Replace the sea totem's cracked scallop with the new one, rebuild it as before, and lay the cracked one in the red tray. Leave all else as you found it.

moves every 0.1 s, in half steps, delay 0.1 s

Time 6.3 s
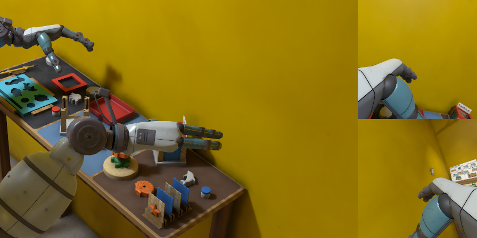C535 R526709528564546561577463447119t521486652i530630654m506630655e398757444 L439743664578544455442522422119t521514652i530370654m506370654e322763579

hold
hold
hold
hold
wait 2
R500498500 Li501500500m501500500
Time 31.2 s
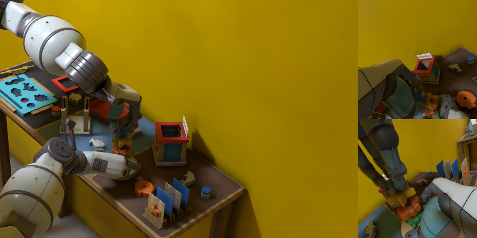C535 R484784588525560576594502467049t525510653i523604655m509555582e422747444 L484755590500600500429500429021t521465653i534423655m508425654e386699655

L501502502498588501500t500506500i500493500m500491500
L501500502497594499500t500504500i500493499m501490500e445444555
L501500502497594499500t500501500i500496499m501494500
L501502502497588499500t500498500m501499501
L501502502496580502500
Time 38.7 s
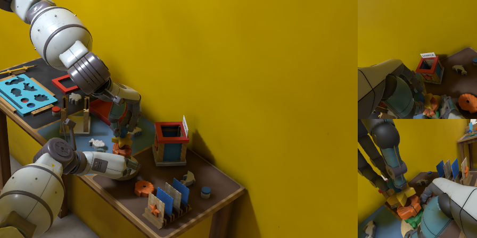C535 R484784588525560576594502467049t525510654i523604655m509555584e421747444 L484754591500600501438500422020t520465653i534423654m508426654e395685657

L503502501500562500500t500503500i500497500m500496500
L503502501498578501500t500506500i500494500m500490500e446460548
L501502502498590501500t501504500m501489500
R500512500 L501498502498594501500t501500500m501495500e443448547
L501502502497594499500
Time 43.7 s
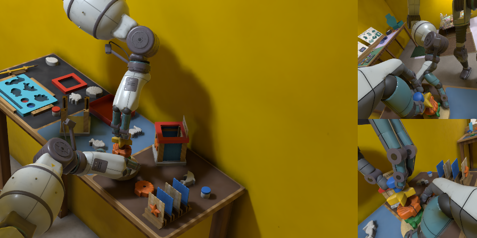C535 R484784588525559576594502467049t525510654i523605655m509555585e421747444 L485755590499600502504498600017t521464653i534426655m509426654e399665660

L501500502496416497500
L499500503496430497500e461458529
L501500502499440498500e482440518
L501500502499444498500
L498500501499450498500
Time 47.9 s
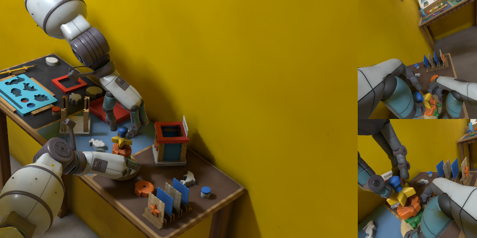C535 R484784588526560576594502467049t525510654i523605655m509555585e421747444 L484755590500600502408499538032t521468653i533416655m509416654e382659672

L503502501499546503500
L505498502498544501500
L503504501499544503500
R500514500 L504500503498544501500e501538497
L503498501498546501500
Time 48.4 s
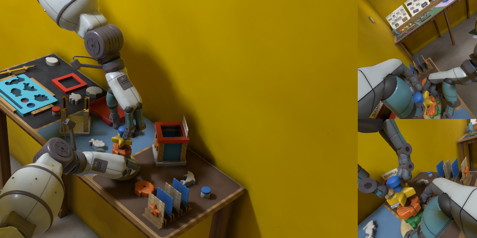C535 R484784588526560576594502467049t525510654i523605655m509555585e421747444 L485755590500600501431499572032t521468653i533416655m509416654e387650670

R500512500 L498502501501550502500
R500512500 L502500499500562500500
L504502498500574500500
L502504499501584502500e554536461
L502502499501590502500
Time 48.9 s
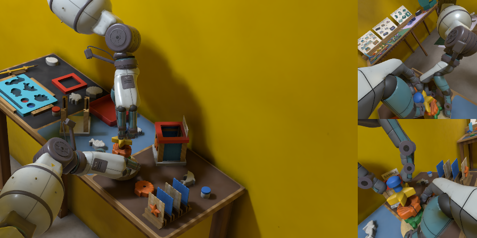C535 R484784588526560576594502467049t525510654i523605655m509555585e421747444 L485754590501600501475500597032t521468653i533416655m509416654e390662667

L503502501502594504500e578512442
L503502501502596504500
L503502501504596503500e581496431
L500504500504594503500
L501500502505592502500e569486433
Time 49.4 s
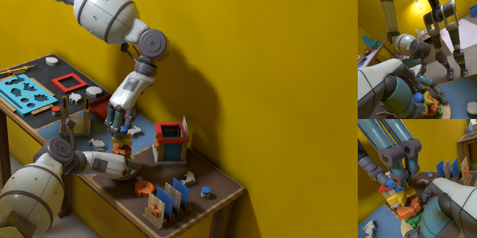C535 R484784588526560576594502467050t525510654i523605655m509555585e421747444 L484755590501600499555501584032t521468653i533416655m509416654e407666653

L501502502505592502500
L504500503504580500500e549480448
L501504502504564503500
L502502504504538500500
L502502504504516500500
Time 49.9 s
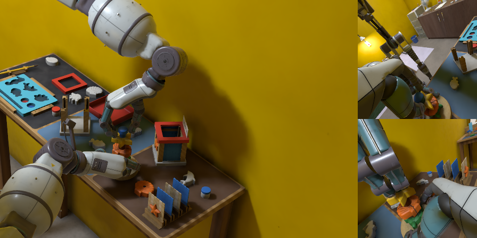C535 R484784588526560576594502467050t525510654i523605655m509555585e421747444 L484754590500600499597500526032t521468653i533416655m509416654e420663640

hold
hold
hold
hold
L503502501500500500500t500498500i500503500m500503500
Lt500495500i500505500m500505500
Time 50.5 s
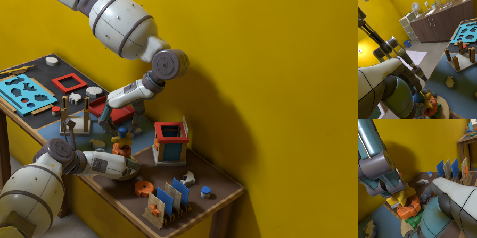C535 R484784588526560576594502467050t525510654i523605655m509555585e421747444 L484754590500600501598500519032t521468653i533416655m509416654e421663639

L501504502i500505500m500505500
Lt500496500i500505500m500505500
Lt500501500i500505500m500505500
L500502500500498500500i500505500m500505500
L500502500500484500500i500501500m500505500
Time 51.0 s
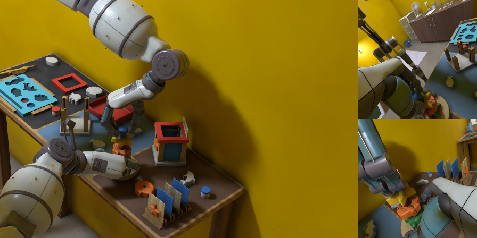C535 R484784588526560576594502467050t525510654i523605655m509555585e421747444 L484755590500600501598500519022t521465653i533423655m509423654e421663639

L503502501500468500500t501495499i500501499m500501499
L504502503498448501500t501488497i499504498m500502498e478508527
L503502501497432499500t502482496i499507498m499505497
L503500501499418498500t502483496i499508498e452508552
L501500502499410498500m500506498
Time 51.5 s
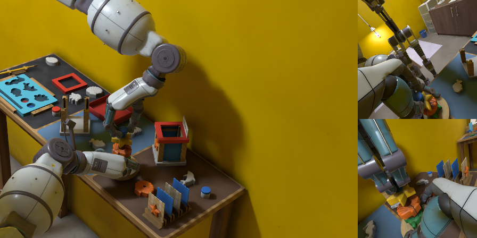C535 R484784588526560576594502467050t525510654i523605655m509555585e421747444 L484755590500600501586500551018t521464653i534425654m509426654e417665644

L501500502497408499500e432506564
L501500502497406499500i498509497
L501500502497406499500e423496564
L501500502496406497500
L501500502496408497500e426478556
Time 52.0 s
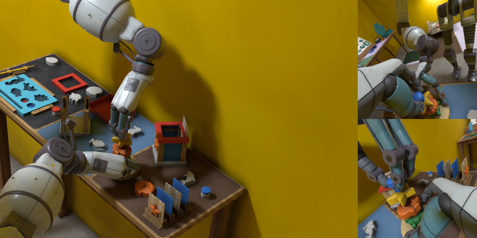C535 R484784588525560576594502467050t525510654i523605655m509555585e421747444 L485755590499600502522498598017t521463653i534425655m509426654e401665659

L501500502496410497500
L500500500498422496500
L500500500499434498500e470454525
L500500500499442498500e491434514
L500500500499446498500
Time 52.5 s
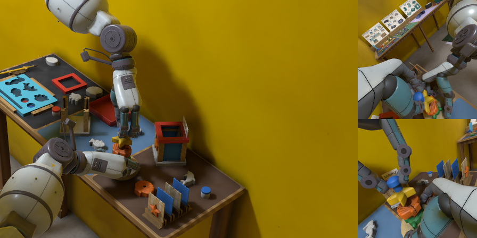C535 R484784588526560576594502467049t525510654i523605655m509555585e421747444 L485755590499600501451499587017t521463653i534425654m509426654e387657669

L498500501499452498500e493464508
L498500501499456498500e480506510
L500500500500456500500e471540513
L500500500500450500500e463568512
L500500500500440500500
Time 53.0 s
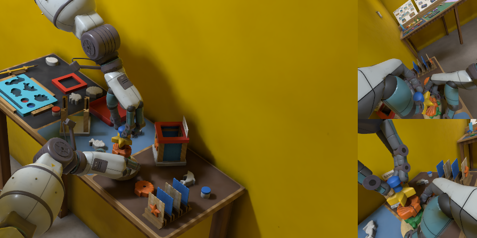C535 R484784588526560576594502467050t525510654i523605655m509555585e421747444 L485755591499600500419499558017t520463653i534425655m509426654e384653672

L500500500501434497500
L500500500501424497500
L501498502502414499500e509560482
L501498502502408499500
L500498500502406499500e546548463
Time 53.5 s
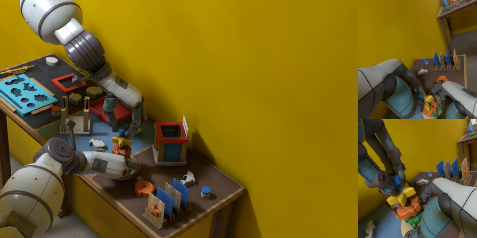C535 R484784588525560576594502467050t525510654i523605655m509555585e421747444 L484755591499600499400499499017t521463653i534425655m509426654e380669671

L500498500502406499500
L502498499503408501500e566542446
L502498499503418501500e567524447
L500498500504434503500
L500498500504460503500
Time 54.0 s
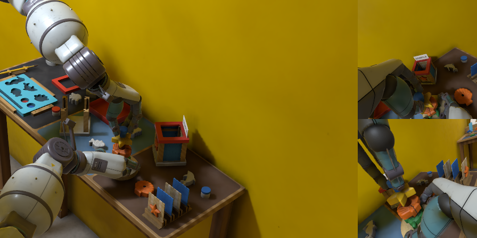C535 R484784588526560576594502467050t525510654i523605655m509555585e421747444 L484755591501600499431499428017t521463653i534425655m509426654e393680660

L501498502503482501500
L501498502503496501500t504485496
hold
Lt503487497i498508498
L501500502501502502500t501495499i499503499m500502499e503490501
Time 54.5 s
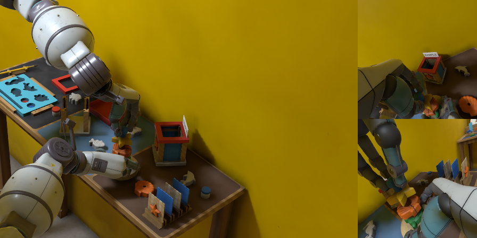C535 R484784588526560576594502467050t525510654i523605655m509555585e421747444 L484754591500600500445500416017t522463653i534425655m509426654e397682656

L501500502500506500500t499500500i500500499m500499500
L501500502500514500500t499500500i500499500
L500502500500524500500t499500499m500498500
R500514500 L500502500500542500500i500499500
L501504502498558501500t500502500i500498500m500497500e461470538
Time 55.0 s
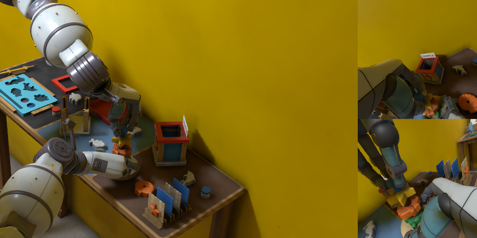C535 R484784588526560576594502467050t525510654i523605655m509555585e421747444 L484754591500600501437501422021t521465653i534423655m509425654e396680658

L501502502498574501500t500506500i500493500m500492500
L504500503500586500500t500504500i500492500m500492500e444456549
R500512500 L503502501500594500500t500501500i500496500m500495500
L503500501498596501500e451448541
L501500502496590502500
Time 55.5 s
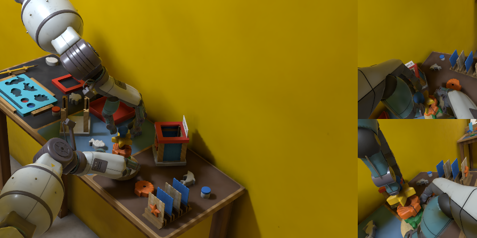C535 R484784588526560576594502467050t525510654i524605655m509555585e421747444 L485755591500600502403500478033t521469653i534415655m509416654e385671668

L503498501496582500500e485442519
L502500499496572500500
L503500501497560499500
L503500501498550501500e524438494
L503500501498546501500
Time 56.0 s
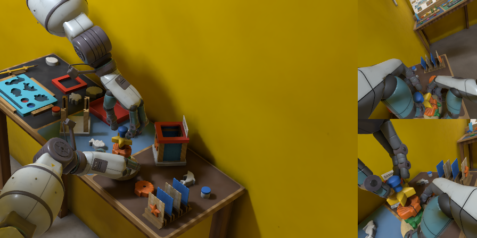C535 R484784588526560576594502467050t525510654i523605655m509555585e421747444 L484755590500600501411500545032t521468653i534416655m509416654e382657672

L505498502498546501500
L503504501499546503500
L504502503499546503500e503534496
L503502501499546503500
L501502502498548501500
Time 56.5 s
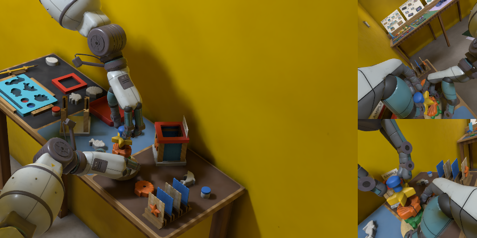C535 R484784588526560576594502467050t525510654i523605655m509555585e421747444 L485754590500600501437499577032t521468653i534416655m509416654e387652670

L502498499500560500500
L502502499500572500500
L504502498501582502500e552534462
L502504499501590502500
L502502499501594502500e576512443
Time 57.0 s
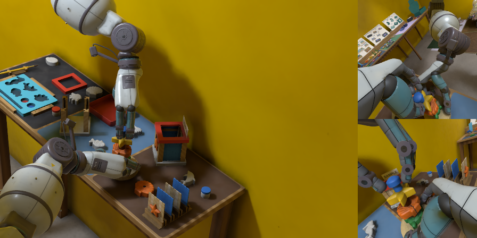C535 R484784588526560576594502467050t525510654i523605655m509555585e421747444 L484754590501600500488500599032t521468653i534416655m509416654e392664665

L502502499503596501500
L503500501503596501500e581496431
L500504500504594503500
L503504501505592502500e571488432
L501504502505592502500
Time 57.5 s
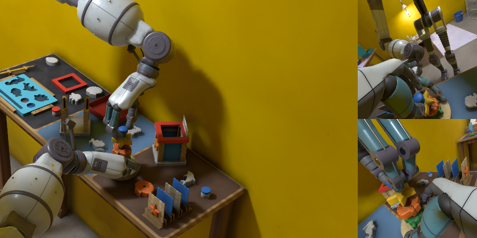C535 R484784588526560576594502467050t525510654i523605655m509555585e421747444 L484754590501600498567501575032t521468653i534416655m509416654e410666650

L504500503505582502500e551482447
L501502502505566502500
L502502504504542500500
hold
hold
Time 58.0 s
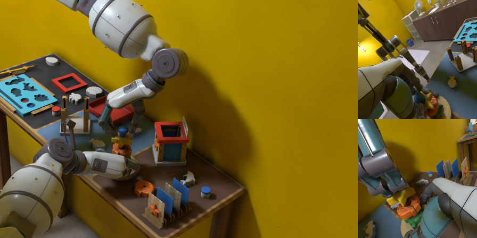C535 R484784588526560576594502467050t525510654i523605655m509555585e421747444 L484754590500600499598500520032t521468653i534416655m509416654e421663639

hold
hold
hold
Lt500497500i500503500m500502500
L503502501t500494500i500505500m500505500
Li500506500
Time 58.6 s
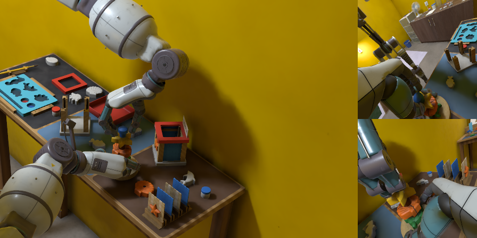C535 R484784588526560576594502467050t525510654i523605655m509555585e421747444 L484754590500600500598500519031t521468653i534417655m509416654e421663639

Lt500501500i500506500m500505500
L500504500i500506500m500505500
L500504500500498500500i500506500m500505500
L501502502500486500500i499500500m500505500
L503500501500468500500m500505500e489502514
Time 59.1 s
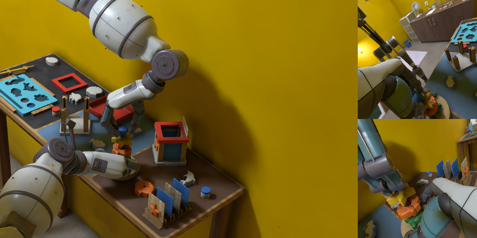C535 R484784588526560576594502467050t525510654i523605655m509555585e421747444 L484755590500600500598500519022t521467653i534425655m509424654e421663639

L503502501500448500500t501498500i499503499m500501500
L504502503500432500500t501492498i500507498m499502498e466508538
L504502503499418498500t502486497i499510498m499505497
L504500503497410499500t502483496i498510497m499507497e441508560
L502500504497406499500m500507497
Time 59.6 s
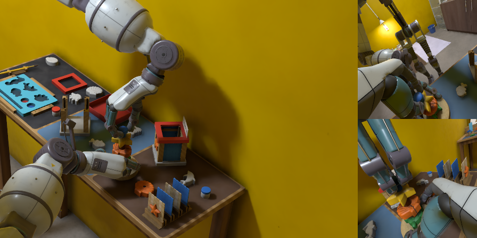C535 R484784588526560576594502467050t525510654i523605655m509555585e421747444 L484754590500600502578499563018t521465653i534426655m509426654e414665646

L504500503497406499500e426502565
L502500504497406499500
L502500504496406497500e421490561
L501500502498406496500i498510496
L501500502498408496500e433468550
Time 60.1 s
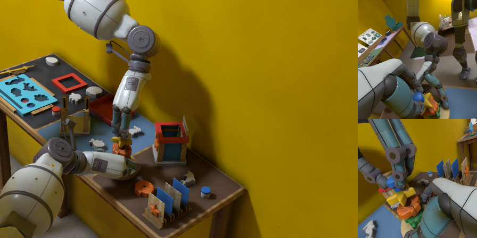C535 R484784588525560576594502467050t525510654i523605655m509555585e421747444 L485754590499600501506499600017t520464653i534426655m509427654e397665662

L501500502496422497500
R500514500 L499500503498434496500e470456525
R500514500t494506500m500500501 L501500502499442498500e488438515
L499500503499446498500
L498500501499450498500e492466506
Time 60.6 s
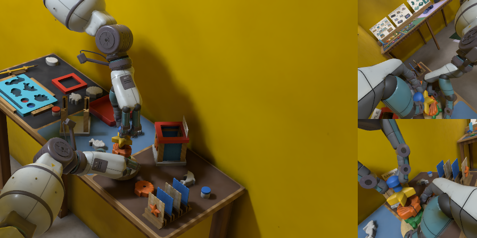C535 R484784588526560576594502467050t525510654i523605655m509555585e421747444 L485754590500600501442499582017t520464653i534426655m509427654e387654670

L498500501499454498500e480506510
L498500501500454500500e469544514
Rm500500501 L498500501500448500500e462570513
R500512500 L498500501500440500500
L499500503501434497500
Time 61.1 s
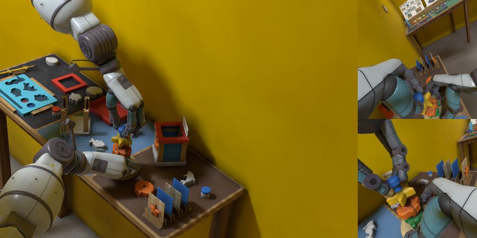C535 R484784588525560576594502467050t525509654i524604655m509555586e421747444 L485754590499600500413499549017t520464653i534426655m509426654e382657672

L501500502501424497500
L501498502501412497500e511560481
L500498500502406499500
L500498500502406499500e548548462
L500498500502406499500
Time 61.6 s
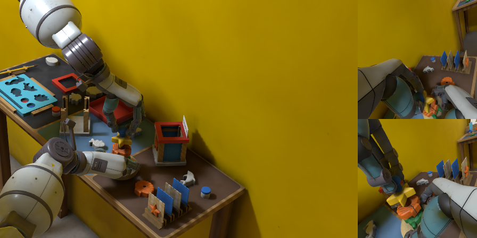C535 R484784588525560576594502467050t525509654i523604655m509555586e421747444 L485754591500600499402499481017t520464653i534426655m509427654e382673669

L500498500503408501500e566540446
L500498500503420501500e567522447
L499498498503436501500
L499498498503462501500t504485496i498511497
hold
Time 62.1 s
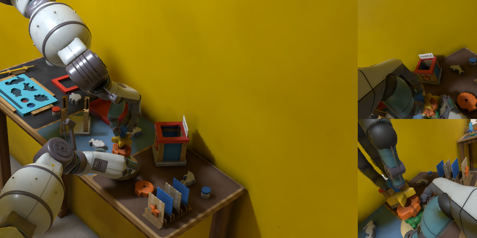C535 R484784588525560576594502467050t525509654i523604655m509555586e421747444 L484754591501600499440500420017t520464653i534426655m509427654e395681658

hold
hold
R500512500 L502500499501502502500t502492498i499506498m500503499
L502500499501506502500t500499500i500501500m500501500
L500500500501516502500t500501500i500499500m500499500e492486511
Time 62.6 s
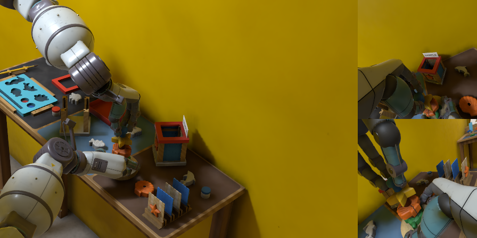C535 R484784588525560576594502467050t525509654i523604655m509555586e421747444 L484754591500600500445500417017t521464653i534426655m509427654e397682656

L500502500500528500500
L503502501500546500500t500501500i500500499m500499500
L501504502500560500500t500501500i500499500m500499500e458470540
L501502502498576501500t500505500i499496500m500495500
R500514500 L501500502498588501500t500506500i499490500m500490500e441454551
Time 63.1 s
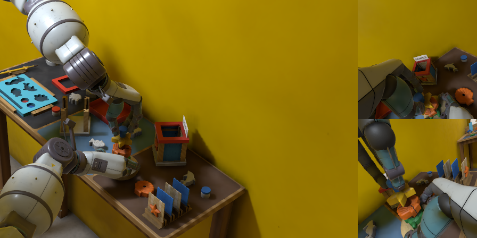C535 R484784588525560576594502467050t525509654i523604655m509555586e421747444 L484754591500600501422501438022t521466653i534424655m509424654e392677662

L501502502498594501500t500503500i500492499
L503498501497594499500t500499500i500496499m500496500e455448539
R500512500 L503500501497588499500
L504500503498580501500t500497500i500501500m500501500
L503500501496570502500e504440507
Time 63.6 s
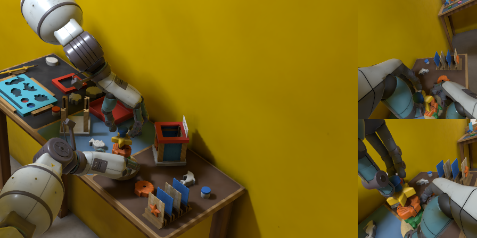C535 R484784588526560576594502467050t525510654i523605655m509555586e421747444 L484754590500600502401500513034t521470653i534415654m509415654e381665672

L504498503496558502500t500499500
L504500503498550501500e524436494
L501502502498546501500
L504500503498544501500
L504502503498544501500
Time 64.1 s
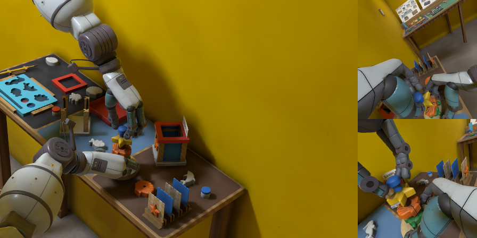C535 R484784588526560576594502467050t525510654i523605655m509555586e421747444 L484754590501600501421499561031t521468653i534416654m509416654e385651671

L504502503499546503500e503540496
L503500501499546503500
L500502500499552503500
L504500498500564500500
L502502499500574500500
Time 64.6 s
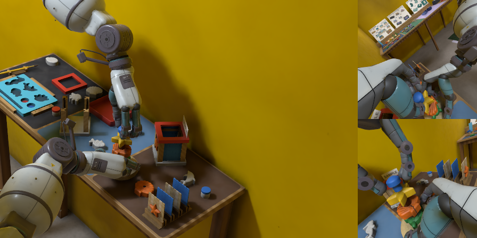C535 R484784588526560576594502467050t525510654i523605655m509555586e421747444 L485754591500600501452499588031t521468653i534416654m509416654e387658670

L502502499501584502500e555530458
L502502499501590502500
L504502498501594502500e579510439
L502506499502594504500
L503502501504596503500e582496433
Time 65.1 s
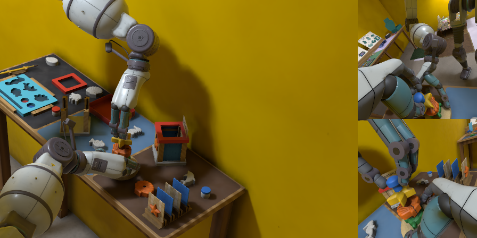C535 R484784588526560576594502467050t525510654i523605655m509555586e421747444 L484754590501600499525500597031t521468653i534416654m509416654e400666659

R500514500 L501502502504596503500
L500502500505594502500e570488435
L503502501504590500500
R500512500 L503500501504578500500e548482448
L501504502505562502500
